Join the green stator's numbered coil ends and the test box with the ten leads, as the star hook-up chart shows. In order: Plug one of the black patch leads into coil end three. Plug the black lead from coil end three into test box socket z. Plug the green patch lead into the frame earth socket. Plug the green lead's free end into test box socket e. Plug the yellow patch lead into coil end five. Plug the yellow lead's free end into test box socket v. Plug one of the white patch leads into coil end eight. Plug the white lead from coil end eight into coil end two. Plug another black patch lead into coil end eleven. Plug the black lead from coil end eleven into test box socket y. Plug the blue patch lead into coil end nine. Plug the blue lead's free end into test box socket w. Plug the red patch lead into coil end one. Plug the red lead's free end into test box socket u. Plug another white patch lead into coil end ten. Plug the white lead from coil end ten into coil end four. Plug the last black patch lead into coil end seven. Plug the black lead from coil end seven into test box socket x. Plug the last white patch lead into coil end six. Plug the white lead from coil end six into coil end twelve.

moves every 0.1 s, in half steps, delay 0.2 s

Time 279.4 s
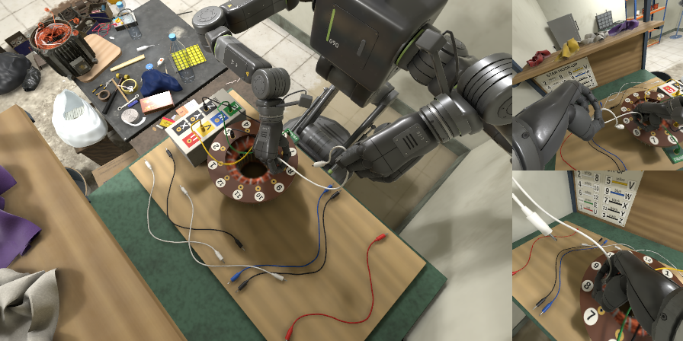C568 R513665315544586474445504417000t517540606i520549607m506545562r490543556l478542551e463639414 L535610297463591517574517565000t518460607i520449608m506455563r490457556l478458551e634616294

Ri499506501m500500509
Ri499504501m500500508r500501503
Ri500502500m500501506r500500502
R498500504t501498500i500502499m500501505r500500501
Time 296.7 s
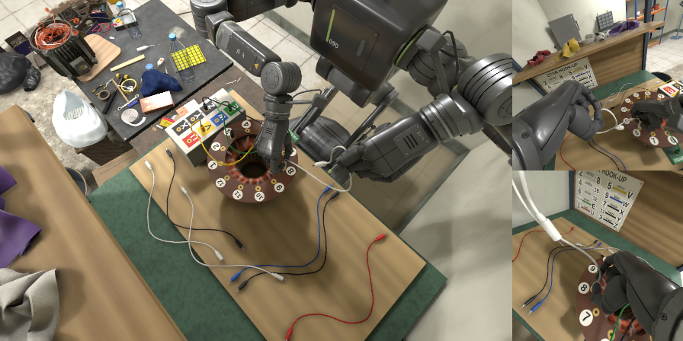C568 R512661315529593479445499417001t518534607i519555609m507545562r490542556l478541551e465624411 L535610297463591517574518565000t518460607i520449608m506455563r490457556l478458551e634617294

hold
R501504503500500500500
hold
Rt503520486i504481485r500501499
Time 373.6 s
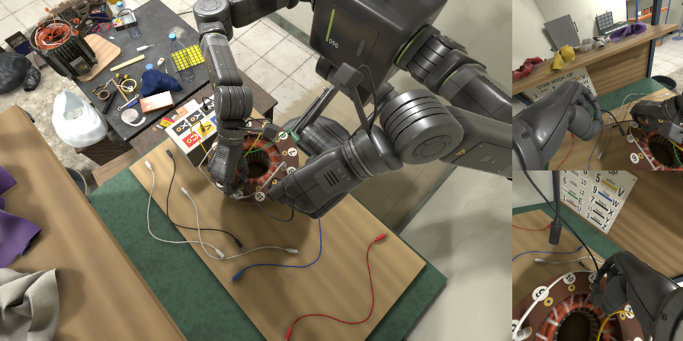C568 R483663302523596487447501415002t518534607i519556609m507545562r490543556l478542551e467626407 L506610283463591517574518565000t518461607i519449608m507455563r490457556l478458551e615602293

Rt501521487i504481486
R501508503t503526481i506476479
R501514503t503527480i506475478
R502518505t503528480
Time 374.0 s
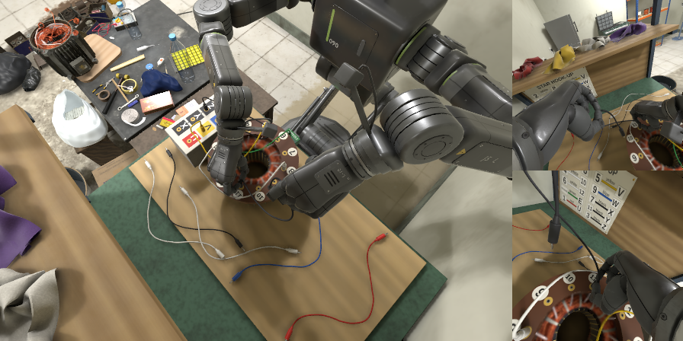C568 R483663302523596487447501415002t518534607i519556608m507545562r490543556l478542551e467626407 L506610283463591517574518565000t518461607i519449608m507455563r490457556l478458551e615602293

R502518505i506474478
R502522505
R502526505
hold
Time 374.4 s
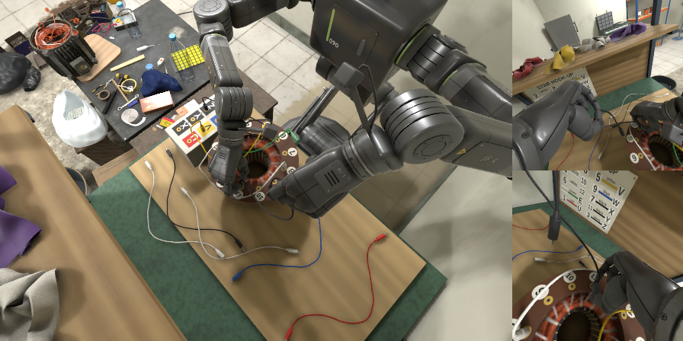C568 R483664303523596486447500415001t518534607i519556608m507545562r490543556l478542551e467628407 L506610284463591517574518565000t518461607i519449608m507455563r490457556l478458551e615602293

hold
R502520505
hold
R501516507
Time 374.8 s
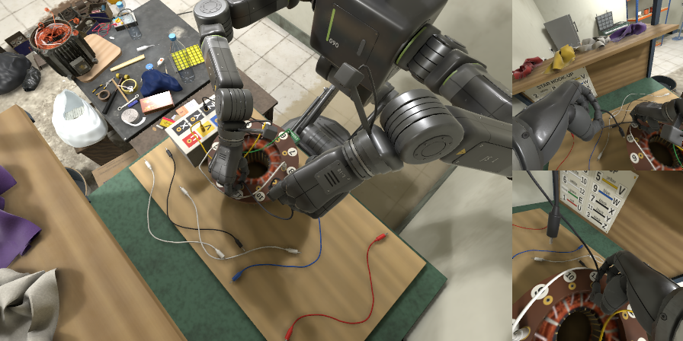C568 R483666302523596486447500415001t518535607i519556608m507545562r490543556l478542551e467628407 L506610283463591517574518565000t518461607i519449608m507455563r490457556l478458551e614602293

R500504504
R501494503
R501492503
R501492503
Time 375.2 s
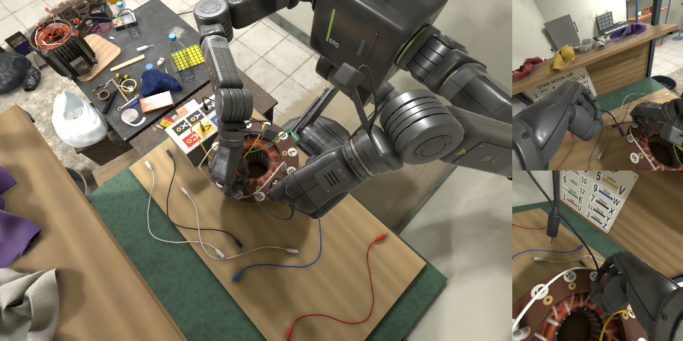C568 R483666302523596486447500415001t518535607i519556608m507545562r490543556l478542551e467628407 L506610283463591517574518565000t518461607i519449608m507455563r490457556l478458551e614602293

hold
hold
R501496503
R501498503t503522485i505479484
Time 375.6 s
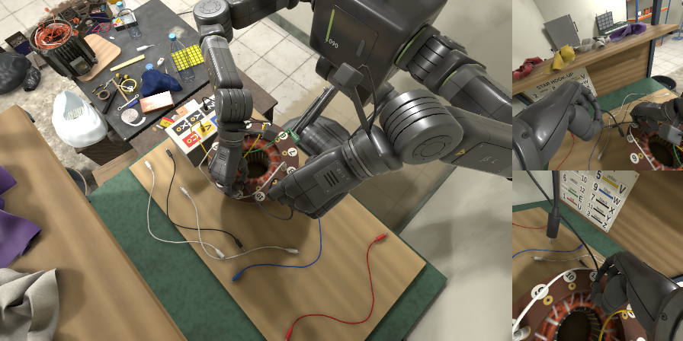C568 R483665302523596487447501415001t518535608i519556609m507545562r490543556l478542551e467628407 L506610283463591517574518565000t518461607i519449608m507455563r490457556l478458551e615602293

Rt501508496i502492496
R500500504t500499500i500501500
hold
Rt500497500i499503500
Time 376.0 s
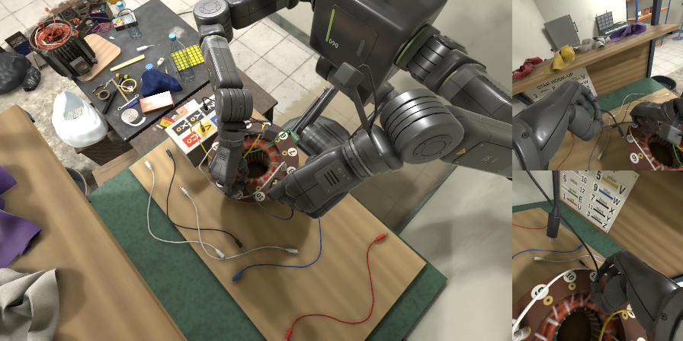C568 R483665302523596487447501415001t518535608i520556609m507545562r490543556l478542551e467628407 L506610283463591517574518565000t518461607i519449608m507455563r490457556l478458551e615602293

Rt500497500i499503500
Rt500494500i499506500m500499502r500499501l500499501
Rt500497499i499505499m500499506r500499502l500498504
Rt500499499i500503499r500498506l500499503
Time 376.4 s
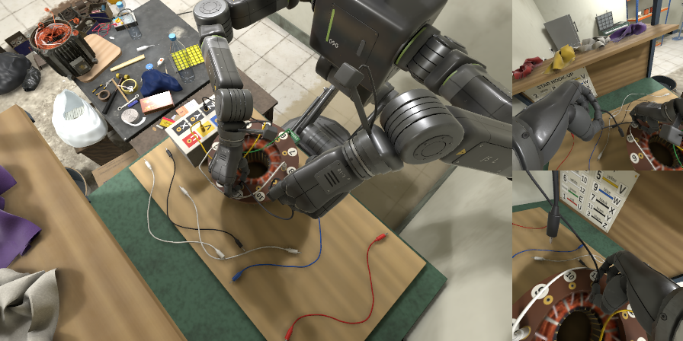C568 R483666302523596487447501415005t518532608i518559609m507545562r490543556l478542551e467628407 L506610283463591517574518565000t518461607i519449608m507455563r490457556l478458551e615602293

Rt500501499m500500506r500499504l501499505
Rm499500506r500499507l501499504
R501496503t500501500l501499504
R498490504t500498500i500503499m500500503r500499503l500500502
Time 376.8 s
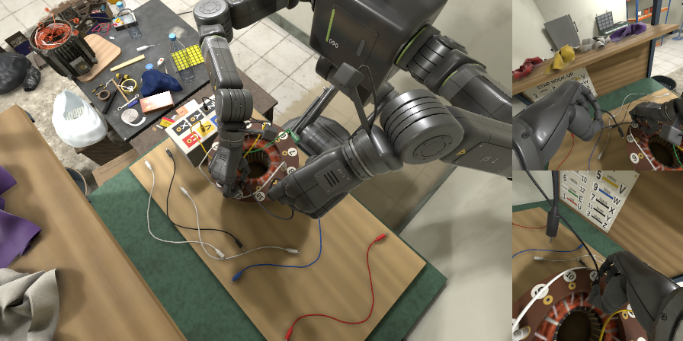C568 R483666302523596487447501415008t518531606i518563608m507544571r490541562l479539557e467628407 L506610283463591517574518565000t518461607i519449608m507455563r490457556l478458551e615602293

R488468510t499496500i499504499m500500502r500500502l500500502
R475444518l500500501e493468514 L496498507
R459420531i499502500 L483498523
R451410542t500499500 L466500543
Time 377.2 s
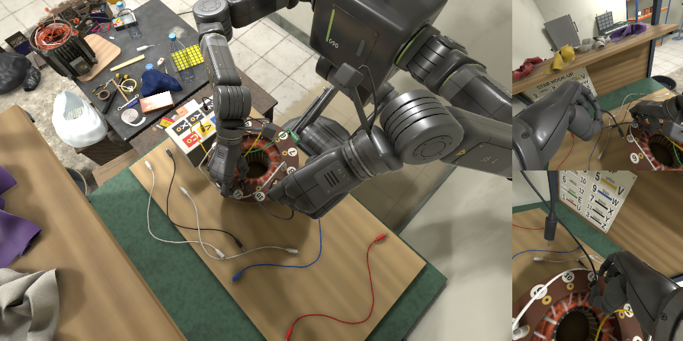C568 R481660304523596487447501415013t517527606i517567607m506544574r490540566l479539560e466625409 L506610283463591517574518565000t518461607i519449608m507455563r490457556l478458551e614602293

R445414557498502499500 L449500563
R447424571498504499500 L439500577
R453450590499508497500e465482579 L434502583e441472514
R461476604497512496500e463496596 L435502581e438468519
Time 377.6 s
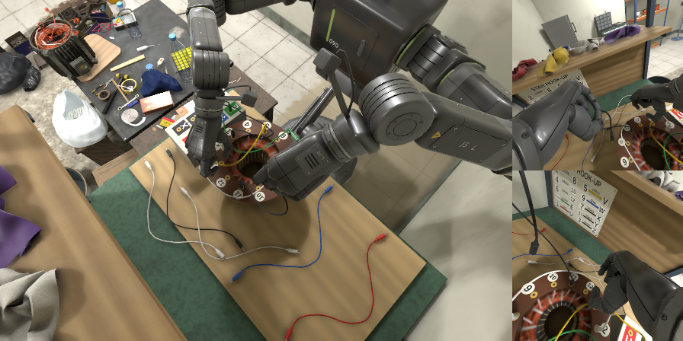C568 R470644314523596486446500416014t517527606i517567607m506544574r490541566l479539560e461618418 L496610294463591517574517565000t518461607i519449608m507455563r490457556l478458551e606599294

R466494613496514495500e465508606 L436500579
R468500617496514495500e471514611 L435500581
R469502615498514495500e480514611 L435502581
R469502610498514495500e488516609 L436502579
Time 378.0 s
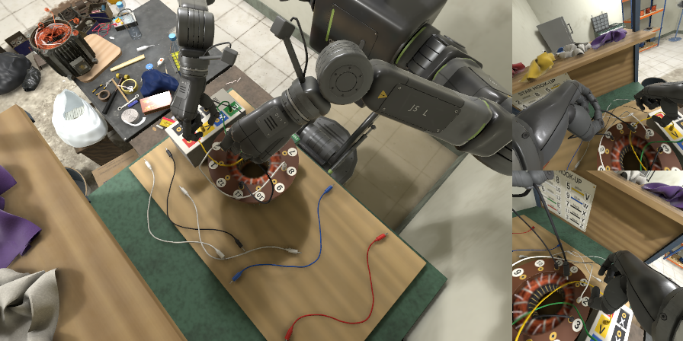C568 R463641333524595481439499420014t517527606i517567607m506544574r490541566l479539560e456618434 L484611308463591517574518565000t518461607i519449608m507455563r490457556l478458551e597594297

R475500595497512496500e495516595 L437500578
R482502574497510496500e501508575 L439500574
R492500541e502506544 L449502563
R497498514 L462502548
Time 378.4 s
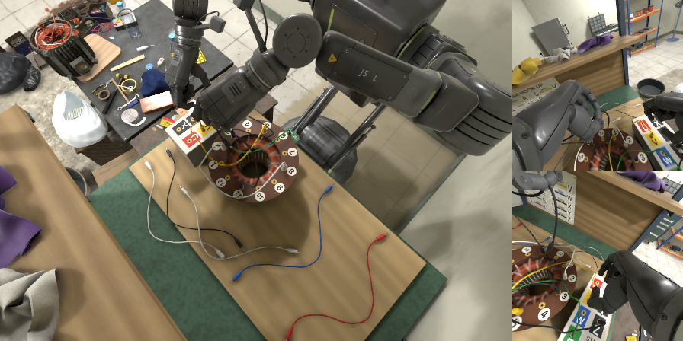C568 R457641354524594477432499427014t517527606i517567607m506544574r490541566l479539560e453621456 L471612324463591517574517565000t518461607i519449608m507455563r490457556l478458551e582589304

R503498499 L483500525
hold
hold
L504496500502500501500
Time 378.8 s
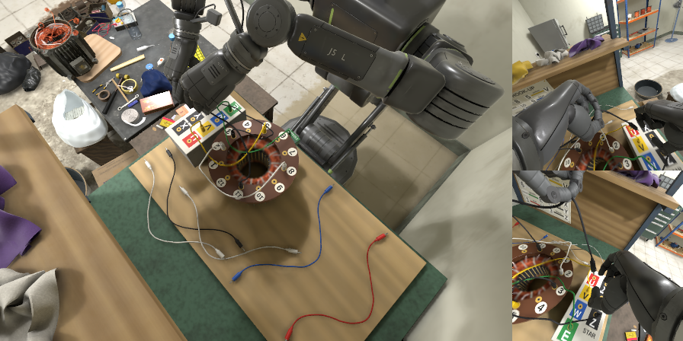C568 R456642357525594476431500428014t517527606i517567607m506544574r490541566l479539560e453622461 L463613333463592517574517565000t518461607i519449608m507455563r490457556l478458551e572587310

hold
hold
hold
R504498497 L504498497
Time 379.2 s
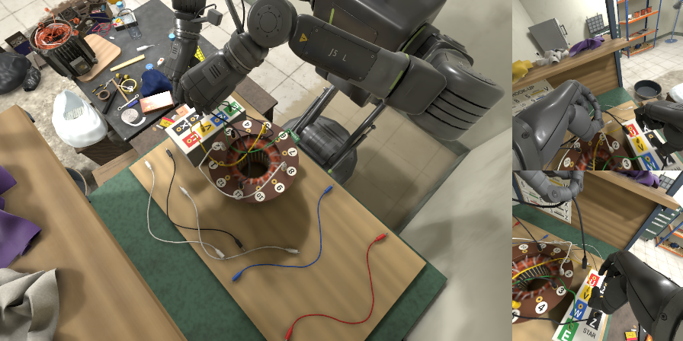C568 R456641357525594476431500428014t517527606i517567607m506544574r490541566l479539560e453622461 L463612333463591518574517565000t518461607i519449608m507455563r490457556l478458551e572587310

R506500497 L507498495
hold
hold
R503496499
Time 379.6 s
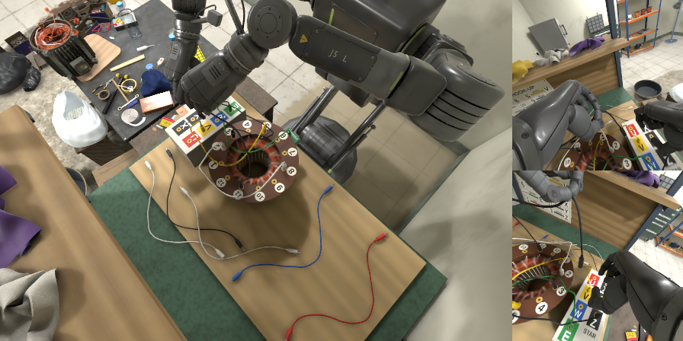C568 R456642357525594476431500428014t517527606i517567607m506544574r490541566l479539560e453622461 L464612332463591518574517565000t518461607i519449608m507455563r490457556l478458551e573588310

hold
hold
hold
hold
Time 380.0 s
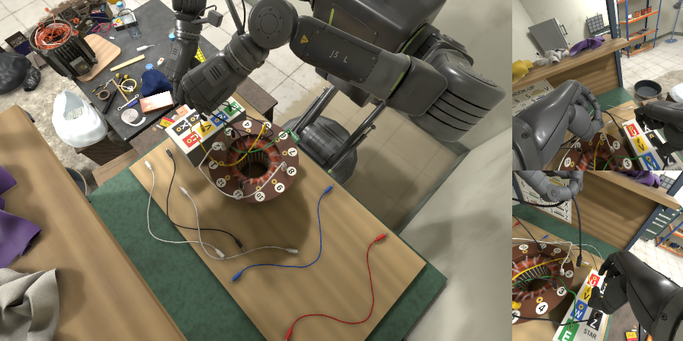C568 R456642357525594476431500428014t517527606i517567607m506544574r490541566l479539560e453622461 L464612332463591518574517565000t518461607i519449608m507455563r490457556l478458551e573588309

hold
hold
hold
hold
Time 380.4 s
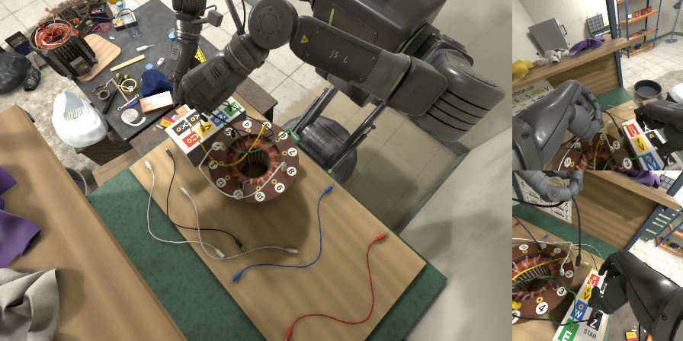C568 R456642356525594476431500428014t517527606i517567607m506544574r490541566l479539560e453622461 L464612332463591518574517565000t518461607i519449608m507455563r490457556l478458551e573588309

R498498487505490496500
R493500474511478492500
R490500463515472490500
R489500460515470488500
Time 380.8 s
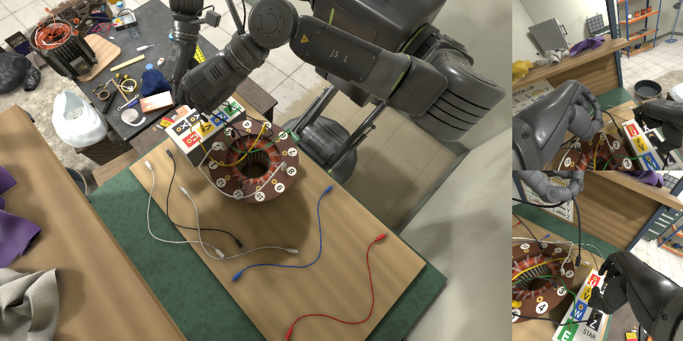C568 R456642355528594479434503425014t517527606i517567607m506544574r490541566l479539560e453622460 L464612332463591518574517565000t518461607i519449608m507455563r490457556l478458551e573588309

R488500462515470488500
R490500463514470487500
R494500463514470487500
R502500462513472489500
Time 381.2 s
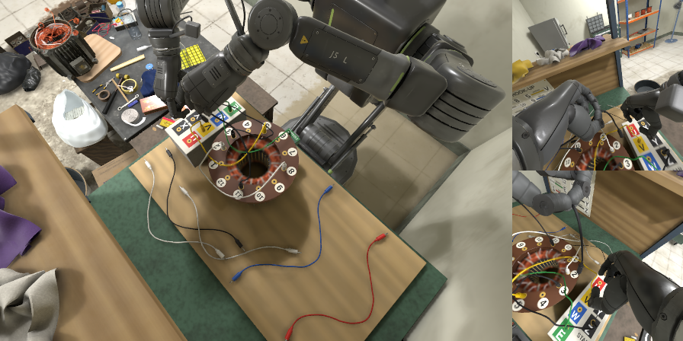C568 R453642348539592497452517414014t517527606i517567607m506544574r490541566l479539560e453621446 L464612332463591518574517565000t518461607i519449608m507455563r490457556l478458551e573588309

R519496467510482494500
R538494475504492497500
R545494483t500501500i500499500
R537496490
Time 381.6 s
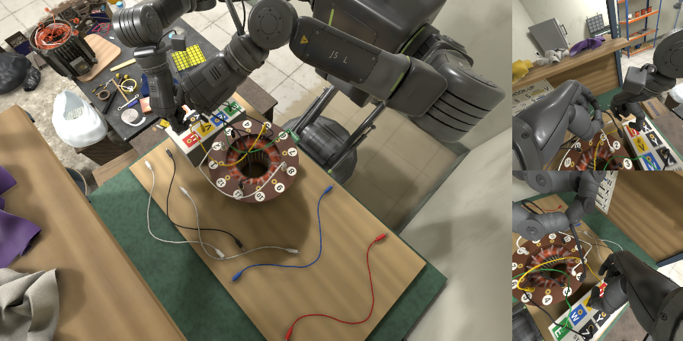C568 R455642341545589511469527409014t517527606i517567607m506544574r490541566l479539560e456620431 L464612332463591518574517565000t518461607i519449608m507455563r490457556l478458551e573588310

R522496493500500500500
hold
hold
hold
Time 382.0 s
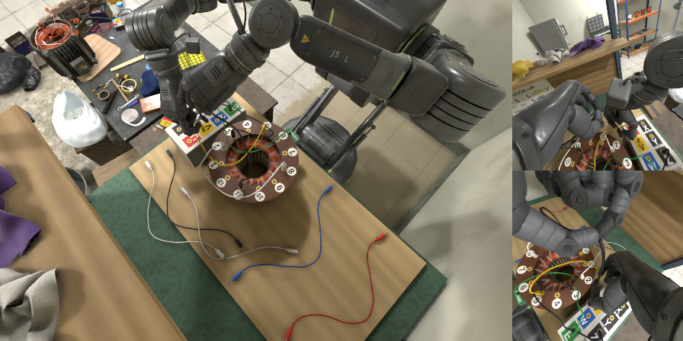C568 R461642339545589511469527409013t517527606i517567607m506544574r490541566l479539560e457620429 L464612332463591518574517565000t518461607i519449608m507455563r490457556l478458551e573587309

R504496502
R506494501
hold
hold
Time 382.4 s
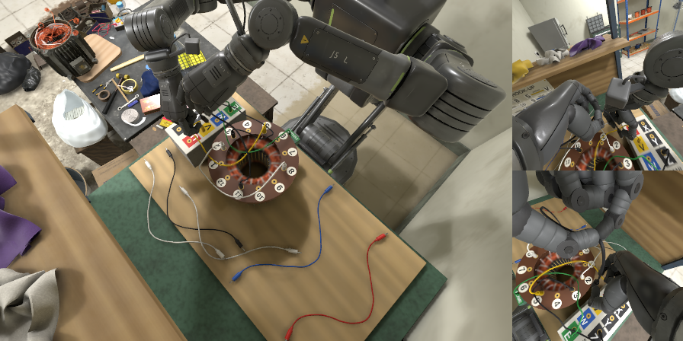C568 R461642339545589511469527409013t517527606i517567607m506544574r490541566l479539560e457620429 L464612332463591518574517565000t518461607i519449608m507455563r490457556l478458551e573588309

hold
Rt500502500i500497500
Rt501504500i501495500
hold
Rt500503500i500495500
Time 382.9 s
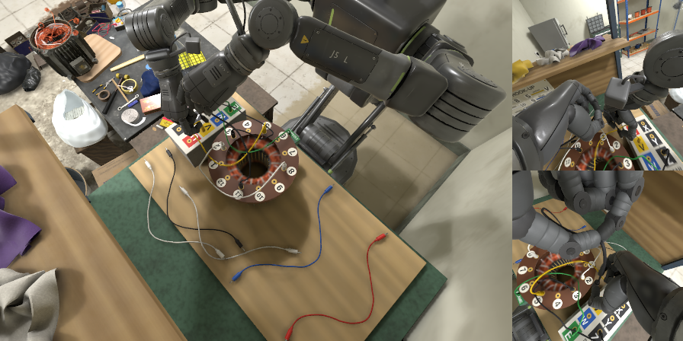C568 R461641339545589511469527409011t517528606i517565608m506544574r490541566l479539560e457620429 L464612332463591518574517565000t518461607i519449608m507455563r490457556l478458551e573588309

Rt500502500i500495500
Rt500502500
Rt500502500i501495500
Rt500503500i501495500
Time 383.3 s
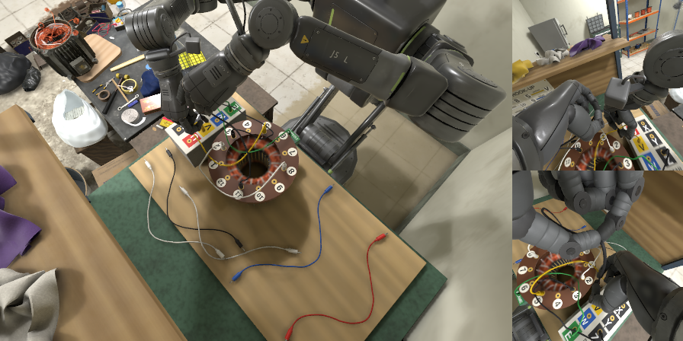C568 R461641339545589511469527409004t518532606i518559608m506544574r490541566l479539560e457620429 L464612332463591518574517565000t518461607i519449608m507455563r490457556l478458551e573588309

Rt500503500i501495500
Rt500499500i500499500
Rt501506496i501494496m500500499r500500498l500500499
Rt501512493i502489492m500500497r500500497l501500497
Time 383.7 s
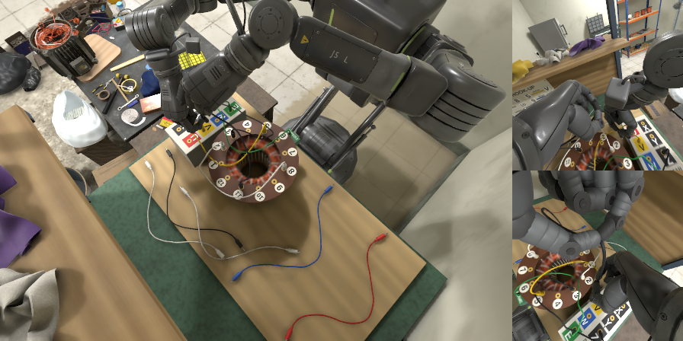C568 R461641339545589511469527409001t518534607i519556609m506544574r490541566l479539560e457620429 L464612332463591518574517565000t518461607i519449608m507455563r490457556l478458551e573588309

Rt502517490i503485489
Rm500500497r500500497l501501497
Rt502518489i503483489m500500497r500500497l501500497
Rm500500497
